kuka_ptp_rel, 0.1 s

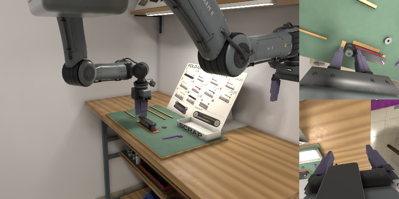R joints 39 -3 -5 61 2 -100 3, 636 -194 224, 0 0 -100, 0 -100 0, 94. L joints 0 -1 31 91 -70 -91 -131, 369 347 66, 0 0 -100, 16 -99 0, 35. Torso joints 650. Base. Camera -161 -628 452, 49 83 -28, 86 -51 0

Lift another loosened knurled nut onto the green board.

L: GRIP(16.8)
